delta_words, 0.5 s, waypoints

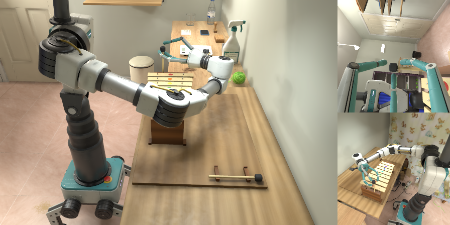R -21 454 1140, -81 -2 58, -25 91 -33, 41, tips 0 -27 199, 23 13 199, -23 13 200. Base. Camera 699, 0 57 82, 100 0 0

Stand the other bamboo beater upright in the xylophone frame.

R right 19 up 17 near 44 open 2t500499500i501501500m499501500 B500500500
